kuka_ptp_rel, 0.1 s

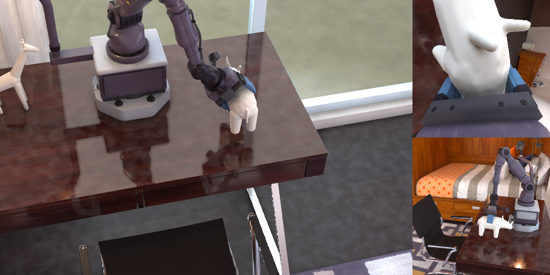R joints -17 36 20 135 117 29 -84, 221 286 129, -1 69 -72, -1 72 69, 77. Camera 1619 -196 1470, -67 18 -72, 25 97 2

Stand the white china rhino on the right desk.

PTP_REL {A1 1.66, A2 -0.61, A3 -1.22, A4 1.30, A5 -0.56, A6 1.20, A7 -0.41}
GRIP(67.4)
